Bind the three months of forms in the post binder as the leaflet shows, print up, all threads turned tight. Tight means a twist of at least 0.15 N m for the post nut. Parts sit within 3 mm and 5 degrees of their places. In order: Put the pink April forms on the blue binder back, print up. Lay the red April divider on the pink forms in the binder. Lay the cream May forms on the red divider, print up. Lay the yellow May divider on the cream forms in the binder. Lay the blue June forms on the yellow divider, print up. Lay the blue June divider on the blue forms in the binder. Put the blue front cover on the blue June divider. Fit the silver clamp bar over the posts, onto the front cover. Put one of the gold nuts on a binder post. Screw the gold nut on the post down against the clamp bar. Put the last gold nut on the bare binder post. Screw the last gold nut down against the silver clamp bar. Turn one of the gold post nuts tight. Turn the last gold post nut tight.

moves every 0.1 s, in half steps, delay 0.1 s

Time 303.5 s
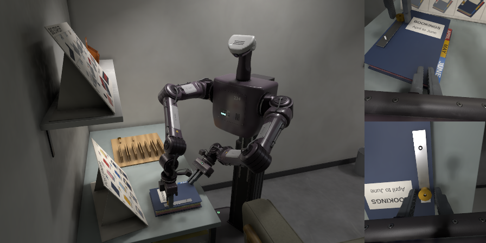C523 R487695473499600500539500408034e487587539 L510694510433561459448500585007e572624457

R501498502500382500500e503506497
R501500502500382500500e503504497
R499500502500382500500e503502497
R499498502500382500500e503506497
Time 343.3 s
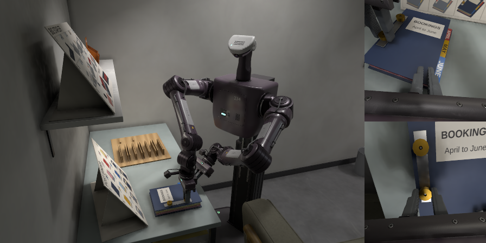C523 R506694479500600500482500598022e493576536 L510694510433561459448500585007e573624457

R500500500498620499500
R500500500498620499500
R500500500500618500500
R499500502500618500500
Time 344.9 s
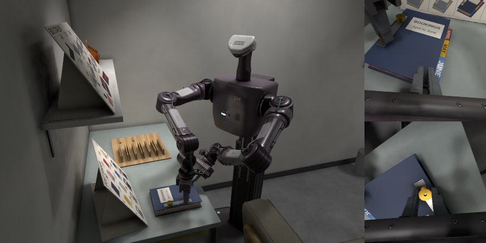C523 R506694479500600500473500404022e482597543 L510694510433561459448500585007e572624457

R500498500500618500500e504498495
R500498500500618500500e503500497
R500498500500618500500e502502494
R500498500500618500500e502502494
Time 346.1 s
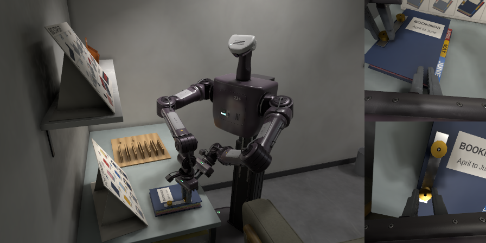C523 R506694479500600500441500581022e482604544 L510694510433561459448500585007e572624457

R500498500500498500512
hold
hold
hold
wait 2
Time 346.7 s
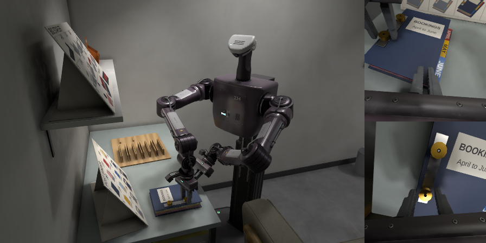C523 R505694478500600500441500581034e482603544 L510694510433561459448500585007e572624457

R503500503500478500500
R501498502500430500500e504480493
R501498502500396500500
R501498502500384500500
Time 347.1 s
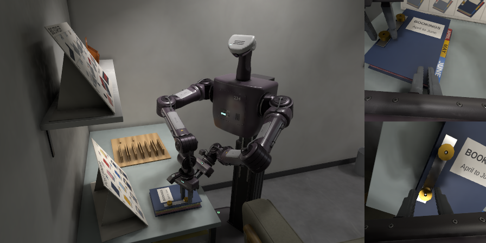C523 R506694478500600500423500564034e482601543 L510694510433561459448500585007e572624457

R499500502500382500500e507466490
R499498502498382499500
R501498502500382500500
R500498500500382500500e514466489
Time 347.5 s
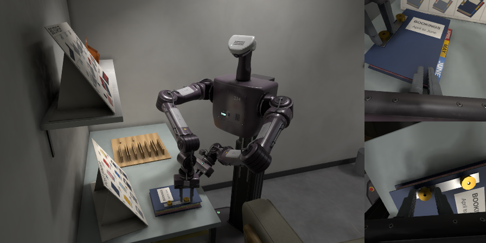C523 R506694478500600500402500481034e483594542 L510694510432561459448500585007e572624457

R500500500500382500500
R501498502500382500500
R501498502500382500500e520464487
R499498502500382500500
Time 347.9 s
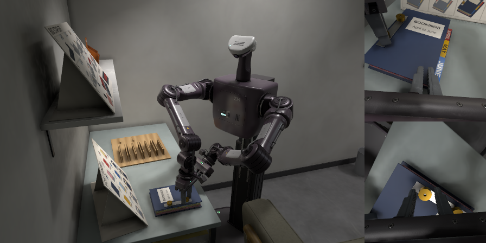C523 R506694478500600500454500411034e486587540 L510694510432561459448500585007e573625456

R499500502500382500500
R501500502500382500500e515484492
R502498501500382500500e505496497
R499498502500384500500e502498499
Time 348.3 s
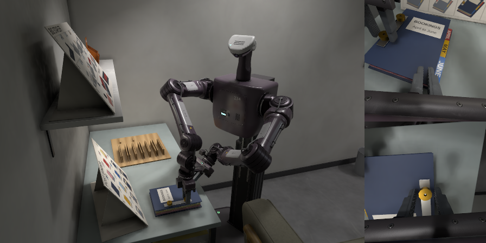C523 R506694478500600500541500409034e490580538 L510694510433561459448500585007e572624457

R499500502498384499500e498506499
R501500502498382499500e498506499
R501500502500382500500e501504498
R499498502500382500500e503502497
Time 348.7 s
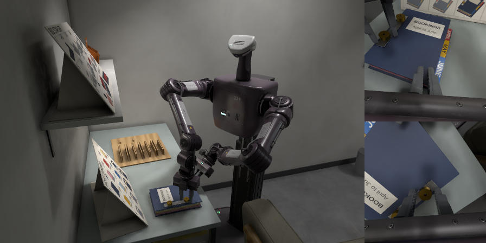C523 R506694478500600500597500474034e490580538 L510694510433561459448500585007e572624457

R502498501500382500500e500502500
R502498501500380500500e502500499
R499500502500382500500e500502500
R499500502500382500500e501504498
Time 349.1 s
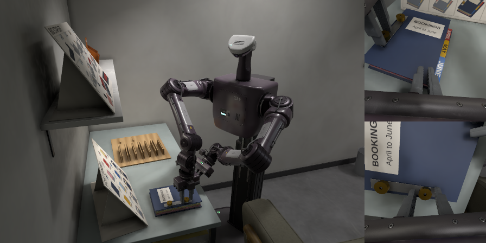C523 R506694478500600500580500560034e490580538 L510694510433561459448500585007e572624457

R501500502500382500500e501504498
R501498502500382500500e507494496
R501498502500382500500
R500498500500382500500
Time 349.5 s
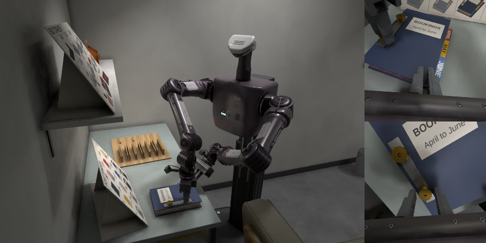C523 R506694479500600500504500600034e490579537 L510694510433561459448500585007e572624457

R500498500500404500466
R499498502500452500500
R499500502500488500500
R499500502
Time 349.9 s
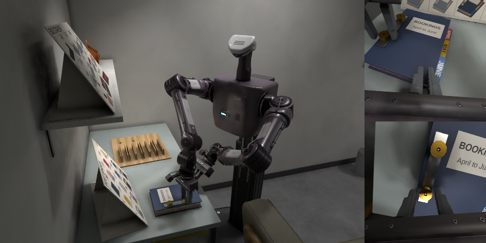C523 R506694478500600500441500581034e495574535 L510694510432561459448500585007e572624457

hold
hold
R501500502500522500500
R501500502500570500500
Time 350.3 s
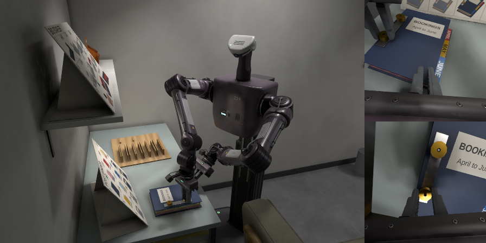C523 R506694478500600500441500581022e495574535 L510694510433561459448500585007e572624457

R501500502500604500500
R501500502500616500500
R502500501498618499500
R502500501498618499500
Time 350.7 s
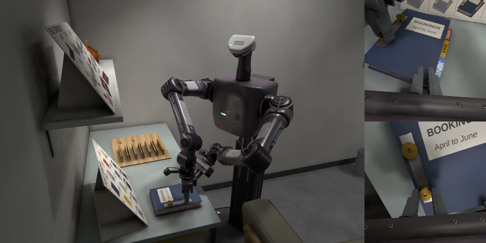C523 R506694478500600500505500600022e490580537 L510694510433561459448500585007e572624457

R502500501500618500500
R502500501500618500500
R500498500498618499500
R500498500498618499500
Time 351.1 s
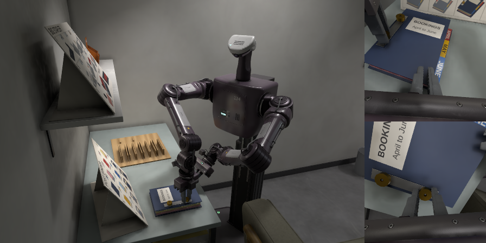C523 R506694479500600500581500558022e485588540 L510694510433561459448500585007e572624457

R500498500500618500500
R500498500500618500500
R500498500500618500500e495530503
R500498500500618500500e499512504
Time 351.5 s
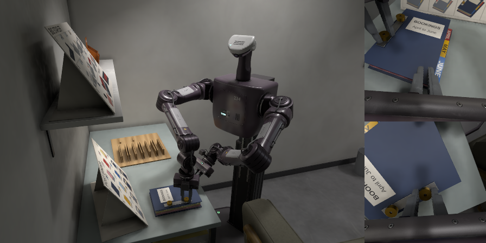C523 R506694479500600500596500473022e483596542 L510694510433561459448500585007e572624457

R500498500500618500500e502496499
R500498500499618502500e503498497
R500498500499618502500e502502501
R499498502500618500500e501500498
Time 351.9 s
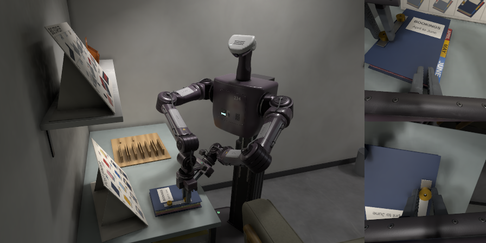C523 R506694479500600500539500408022e482597542 L510694510433561459448500585007e572624457

R499498502500618500500e501502498
R499498502500618500500e501502498
R499498502500618500500e502494499
R499498502500618500500e501502496
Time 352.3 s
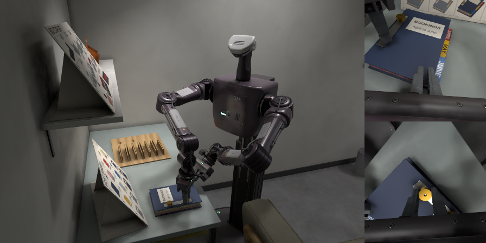C523 R506694478500600500452500412022e482598543 L510694510433561459448500585007e572624457

R499498502500618500500e501506498
R499498502500618500500e502500494
R499498502500620500500e502500494
R499498502500618500500e502500494
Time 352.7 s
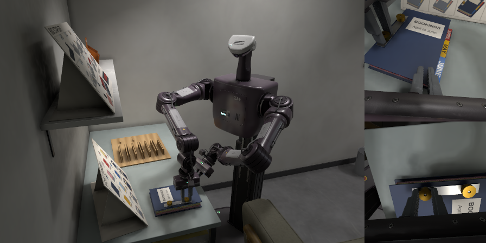C523 R506694478500600500402500482022e482597543 L510694510433561459448500585007e572624457

R499498502500618500500
R501498502500618500500e499522502
R501498502500596500500
R501498502500548500500
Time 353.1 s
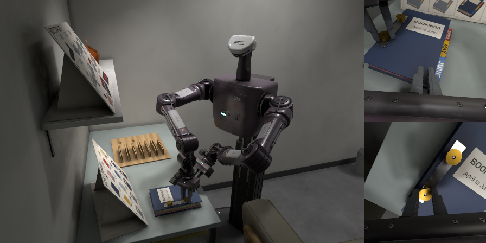C523 R506695478500600500425500566022e482600543 L510694510433561459448500585007e572624457

R501498502500514500500
hold
hold
hold
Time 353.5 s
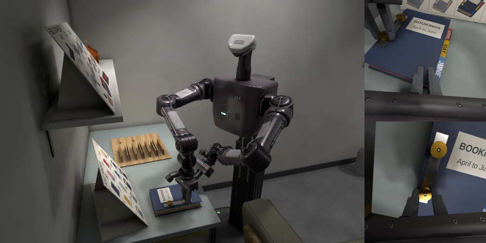C523 R506695478500600500441500581022e482601544 L510694510433561459448500585007e572624457

hold
hold
hold
R501498502500500500512
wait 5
R502498501500478500500
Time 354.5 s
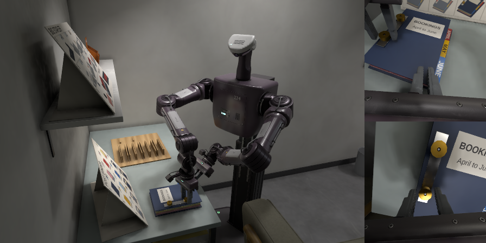C523 R506694479500600500441500581034e482601544 L510694510433561459448500585007e572624457

R500498500500432500500
R499500502500398500500
R501500502500386500500e506468487
R501498502500386500500
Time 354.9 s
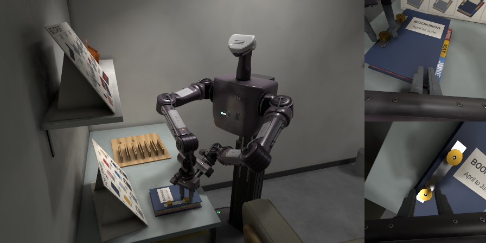C523 R506694478500600500412500547034e482599543 L510694510433561459448500585007e572624457

R500498500500386500500
R500498500500386500500e511468491
R501498502500386500500
R501498502500384500500e515464490
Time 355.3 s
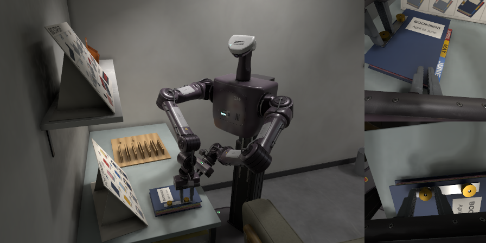C523 R506694478500600500407500463034e484591541 L510694510432561459448500585007e572624457

R500498500500384500500
R499500502500386500500
R501500502500386500500
R499498502498386499500e512482493
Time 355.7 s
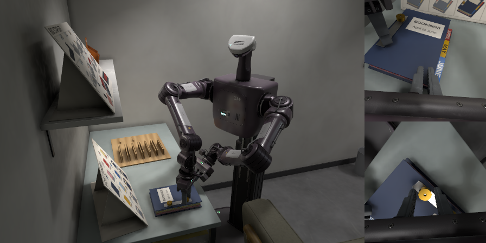C523 R506694478500600500469500405034e488584539 L510694510433561459448500585007e572624457

R499498502498386499500e505494497
R499500502500386500500e501506498
R501498502500386500500e498508499
R502498501500384500500e501506498
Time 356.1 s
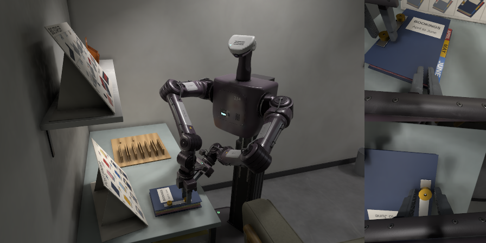C523 R506694479500600500552500415034e489581538 L510694510433561459448500585007e572624457

R499500502500384500500e500502500
R499500502500408500466e498504501
R499498502500454500500
R501500502500488500500
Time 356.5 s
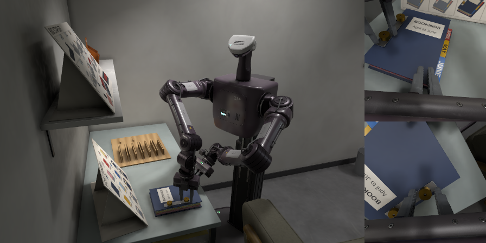C523 R506694478500600500598500479034e489582538 L510694510433561459448500585007e572624457

hold
hold
hold
R501500502500522500500
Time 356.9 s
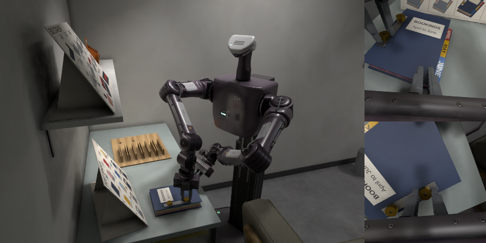C523 R506694478500600500599500484022e489582538 L510694510433561459448500585007e572624457

R502500501500566500500
R502500501500602500500
R502500501498614499500
R502500501498616499500e485534510
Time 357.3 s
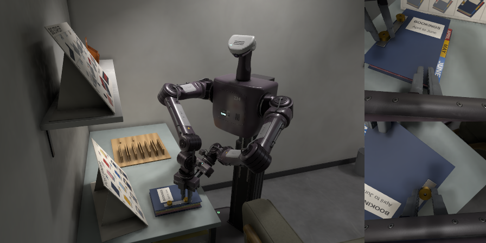C523 R506694478500600500576500435022e486586539 L510694510433561459448500585007e572624457

R502500501500616500500
R502500501500616500500
R502500501500616500500
R502500501500614500500e496532507
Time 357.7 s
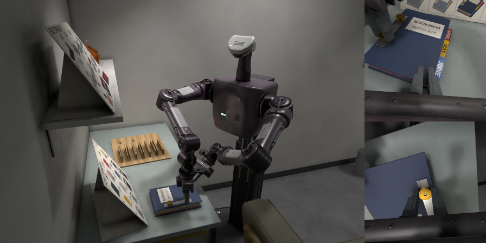C523 R506694478500600500499500400022e483594541 L510694510433561459448500585007e573625456

R502500501498614499500e498512501
R502500501498616499500e500502500
R502498501500616500500e502504501
R501498502501616498500e501500498
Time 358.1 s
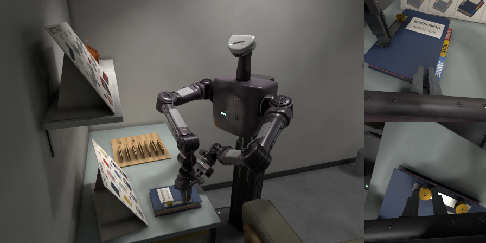C523 R506694478500600500423500436023e482597542 L510694510433561459448500585007e572624457

R501498502500618500500e501504498
R501498502500618500500e501506498
R501498502500616500500
R501498502500616500500e499524502
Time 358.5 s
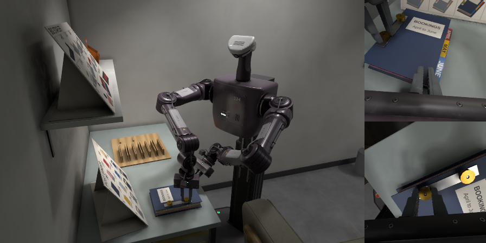C523 R506694478500600500402500517023e482598542 L510694510433561459448500585007e573625456

R502498501498618499500
R502498501498596499500
R501500502501548498500
R502500501501514498500
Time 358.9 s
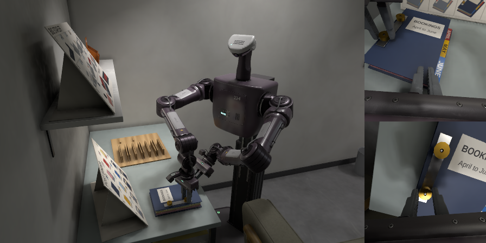C523 R506694478500600500439500579025e481603544 L510694510433561459448500585007e572624457

hold
hold
R502500501500500500512
hold
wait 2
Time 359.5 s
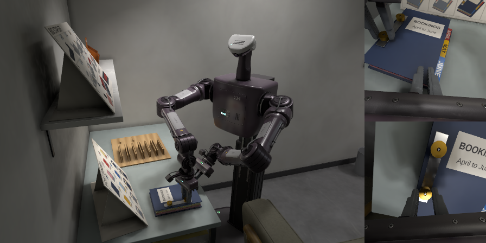C523 R506694478500600501441500581024e482604544 L510694510433561459448500585007e572624457

hold
hold
R499494504498478499500e499488496
R499484502498436499500e500456492
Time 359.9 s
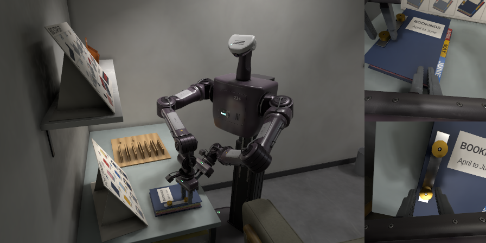C523 R506694478500600500441500581036e482604544 L510694510433561459448500585007e572624457

R496478501500406500500e505446489
R490478499499394502500e506454493
R480482496500394500500e503460497
R471490494500394500500
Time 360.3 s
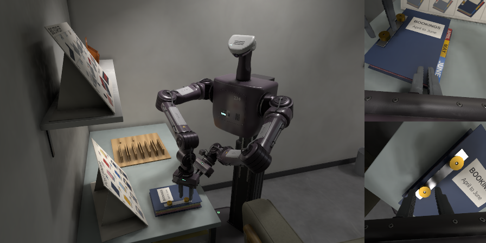C523 R505691478500600500405500531036e482594543 L510694510433561459448500585007e573624456

R464496489500392500500
R461500491500392500500
R462498489500394500500
R464498489500394500500
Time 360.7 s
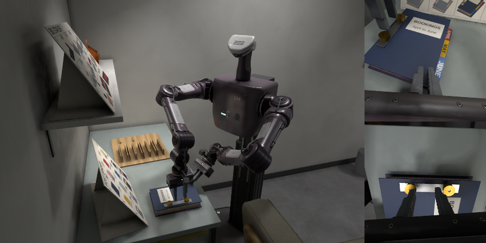C523 R497690476500600500412500452036e484588542 L510694510433561459448500585007e573624457

R464500489498392499500
R465502492498392499500e510490493
R471504494499392502500e506508493
R484514497499394502500e502522494
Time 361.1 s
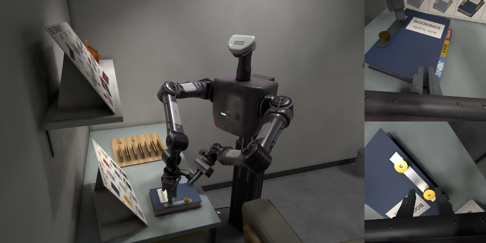C523 R489690473501600500474500403036e486584540 L510694510433561459448500585007e572624457

R494520500500394500500e502524494
R500518500500392500500e507516492
R501514502500392500500e504514495
R501506502498392499500e503508497
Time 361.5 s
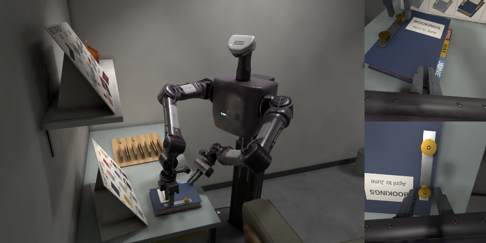C523 R487693473500600500553500415036e487587539 L510694510433561459448500585007e572624457

R499500502498414499500e500504500
R499498502500456500500
hold
hold
